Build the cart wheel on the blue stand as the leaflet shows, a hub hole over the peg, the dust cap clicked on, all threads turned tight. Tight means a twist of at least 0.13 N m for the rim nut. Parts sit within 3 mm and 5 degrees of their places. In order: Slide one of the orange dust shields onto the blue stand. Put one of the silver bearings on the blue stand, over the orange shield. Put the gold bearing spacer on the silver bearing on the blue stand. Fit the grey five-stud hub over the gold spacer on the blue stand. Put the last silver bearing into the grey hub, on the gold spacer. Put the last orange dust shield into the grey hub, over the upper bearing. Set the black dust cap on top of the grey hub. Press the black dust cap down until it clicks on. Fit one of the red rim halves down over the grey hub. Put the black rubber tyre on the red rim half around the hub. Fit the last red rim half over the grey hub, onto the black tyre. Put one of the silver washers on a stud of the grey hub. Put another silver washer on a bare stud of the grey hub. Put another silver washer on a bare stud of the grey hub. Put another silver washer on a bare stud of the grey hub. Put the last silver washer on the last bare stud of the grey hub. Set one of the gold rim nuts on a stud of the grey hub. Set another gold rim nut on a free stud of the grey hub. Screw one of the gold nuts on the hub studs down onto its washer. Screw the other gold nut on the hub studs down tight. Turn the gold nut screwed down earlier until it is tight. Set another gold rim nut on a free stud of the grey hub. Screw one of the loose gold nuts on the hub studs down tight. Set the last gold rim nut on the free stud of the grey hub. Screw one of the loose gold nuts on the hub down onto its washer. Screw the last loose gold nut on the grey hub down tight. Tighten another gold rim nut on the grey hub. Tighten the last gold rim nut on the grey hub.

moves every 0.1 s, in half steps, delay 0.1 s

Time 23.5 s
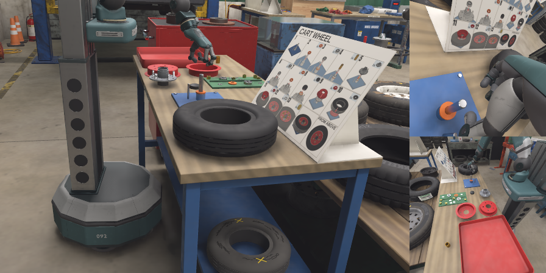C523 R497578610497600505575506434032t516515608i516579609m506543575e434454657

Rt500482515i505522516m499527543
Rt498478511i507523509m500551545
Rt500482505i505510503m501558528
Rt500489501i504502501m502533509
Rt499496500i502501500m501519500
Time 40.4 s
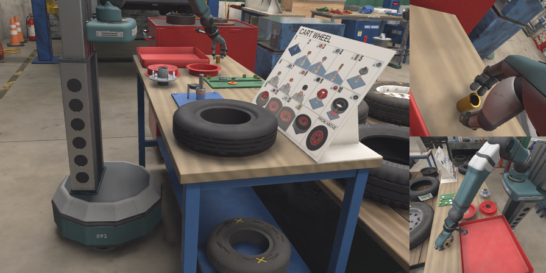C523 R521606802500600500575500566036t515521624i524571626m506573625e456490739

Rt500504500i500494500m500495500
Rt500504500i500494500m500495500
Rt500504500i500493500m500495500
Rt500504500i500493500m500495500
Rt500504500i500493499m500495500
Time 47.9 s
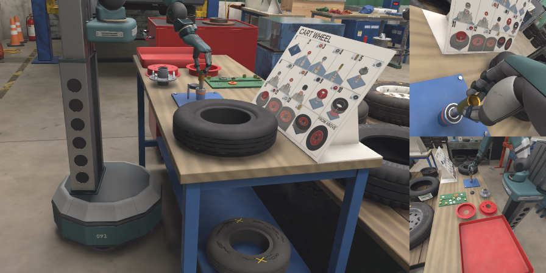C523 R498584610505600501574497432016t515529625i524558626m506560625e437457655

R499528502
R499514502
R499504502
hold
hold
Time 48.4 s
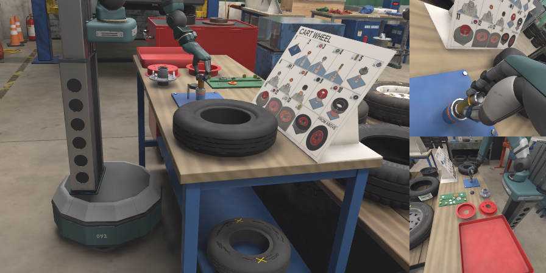C523 R498590610505600501574497432016t515529625i525558626m506560625e441460652

Rt501507498i499495498m500497499
Rt500501500i500499500m500499500
Rt500498500i500502500m500502500
R500500500t500496500i500504500m500504500
Rt501490500i501514499m500510500
Rt501490499i499516498m500513499
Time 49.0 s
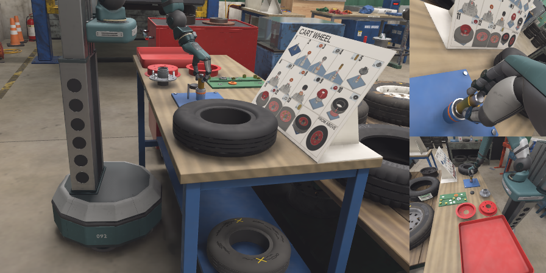C523 R498590610505600501574497432025t514524625i525564626m506565626e441461652

Rt501495500i499511499m500509500
Ri499503500m500503500
hold
Rt500501500
R500486500
R500464500
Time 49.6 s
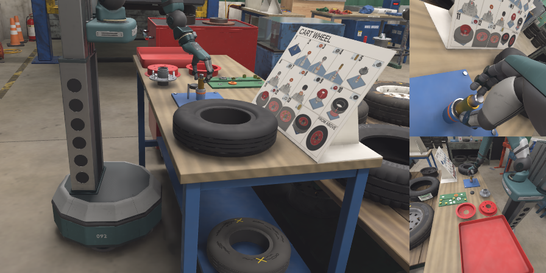C523 R498590610505600501574497432039t515520625i524574626m506573625e440460652

R500446500
R499442502
R499454502
R500476500
hold
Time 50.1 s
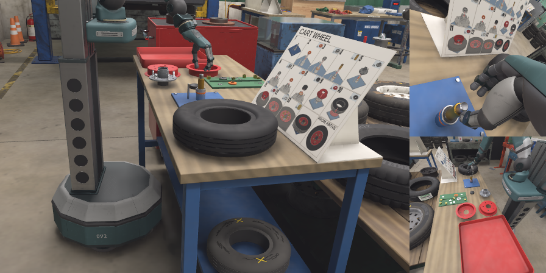C523 R498578610505600501574497432039t515520625i524574626m506573625e434454657

hold
hold
R502498501497494503500t500494500i500506500m500507500
R502496501494488508500
R502494501492484509500
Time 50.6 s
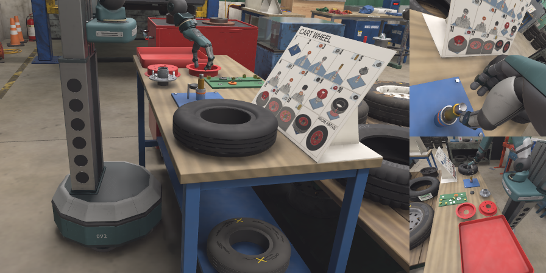C523 R498578610503600499576497436047t515516625i524578626m506578626e434453658

R502494501491482511500
R502494501492484509500
R502496501494488508500
R502498501496492505500
hold
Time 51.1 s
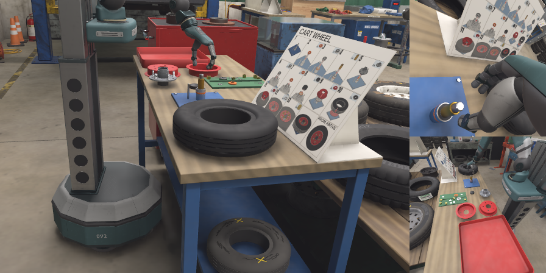C523 R498577610496600494584500445051t515514625i524579626m506580626e433453659

R500500500500500500500
hold
hold
B500500504
B500500511
B500500520
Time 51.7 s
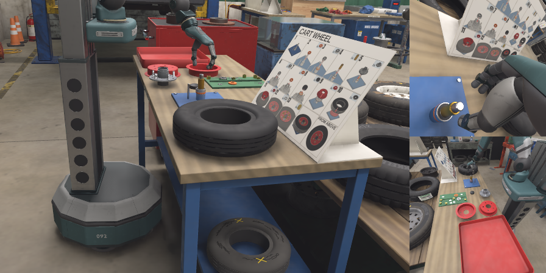C523 R499577611496600493584500446051t515514625i524579626m506580626e434453659

R502500501 B500500528
B500500536
B500500544
B500500551
R499498502 B500500558
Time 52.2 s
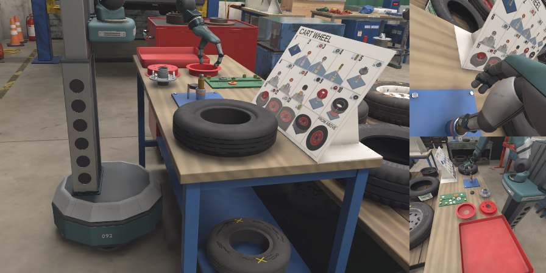C523 R507577625497600493590500457051t515514625i524579626m506580626e437453666

B500500564
R500500503 B500500569
B500500574
B500500578
B500500582
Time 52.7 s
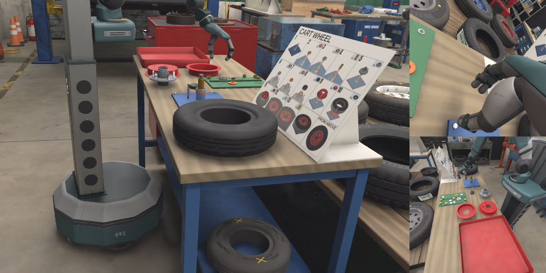C523 R517577654498600492597500477051t515514625i524579626m506580626e440453677

B500500585
B500500587
B500500588
B500500588
B500500588
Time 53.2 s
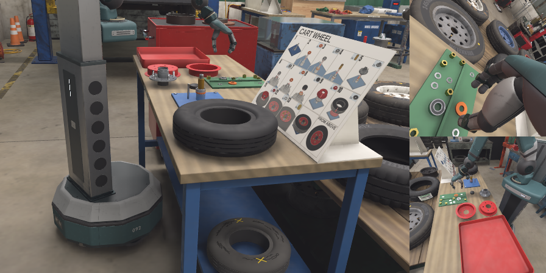C523 R520577700501600492599500510051t515514625i524579626m506580626e439453699

B500500587
B500500585
B500500582
B500500578
B500500574
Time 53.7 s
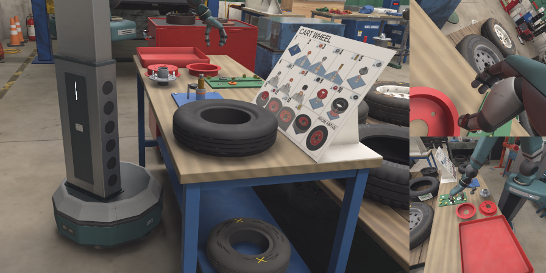C523 R512577737503600493593500537051t515514625i524579626m506580626e435453712

B500500569
B500500563
B500500557
B500500550
R500500500 B500500543
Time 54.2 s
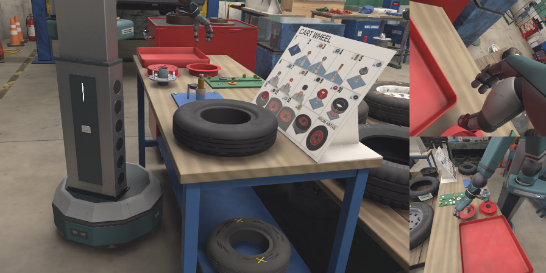C523 R496577766505600494581500558051t515514625i524579626m506580626e427453724

B500500535
B500500527
R501500498 B500500519
B500500511
B498500504
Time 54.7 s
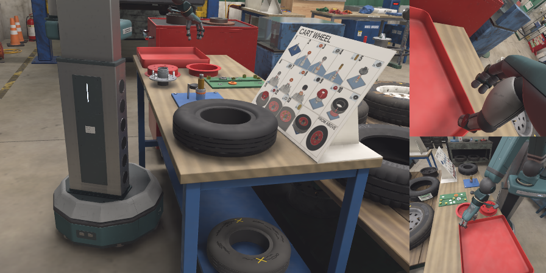C523 R485577779506600494574500568051t515514625i524579626m506580626e422453729

B493500500
B484500499
B473500499
R500498497 B464500500
B456500500
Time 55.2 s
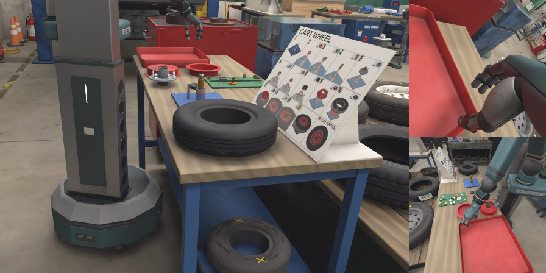C523 R484577772505600494574500568051t515514625i524579626m506580626e420453719

B448500500
B441500500
B436500501
B432500501
B429500501
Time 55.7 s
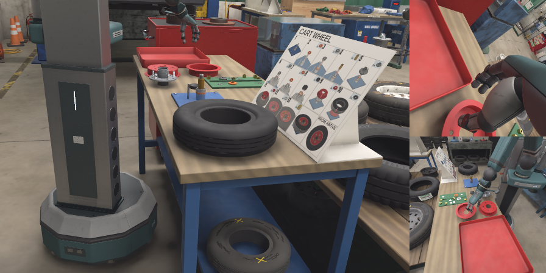C523 R479577744506600494574500568051t515514625i524579626m506580626e415453690

B427500500
B426500500
B427500500
B429500501
B433500501
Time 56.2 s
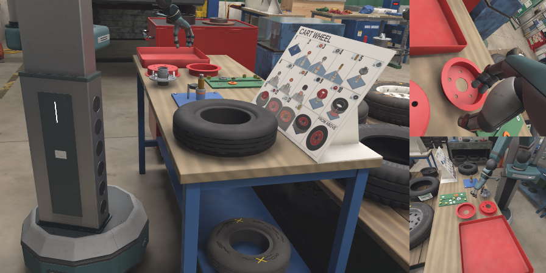C523 R473577707506600495573500568051t515514625i524579626m506580626e409453653

B438500500
B444500500
B450500500
B458500500
B467500500
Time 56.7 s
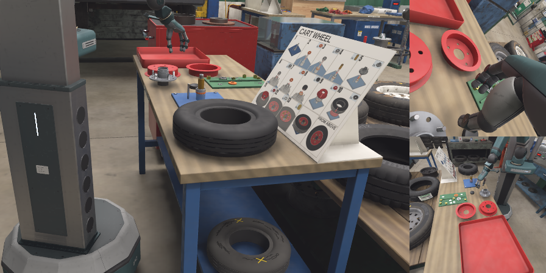C523 R468577677506600495573500568051t515514625i524579626m506580626e405453625

B476500500
B485500500
B494500498
B500500487
B501500471
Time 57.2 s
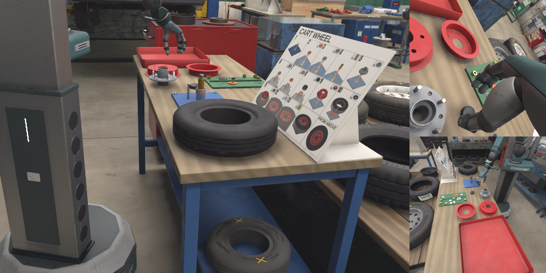C523 R467577668506600495574500568051t515514625i524579626m506580626e404453618

R503500500 B500500461
B500500466
B500500482
R497500503
hold
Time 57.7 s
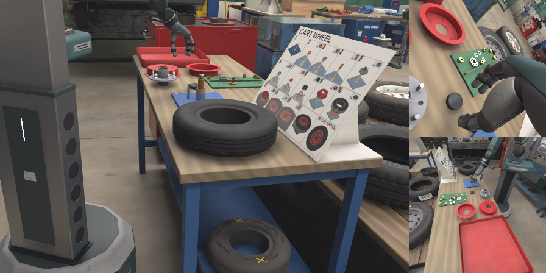C523 R476577658505600494580500560051t515514625i524579626m506580626e408453614

hold
hold
R484508510500496500500
R465516521500492500500
R445526533500488500500
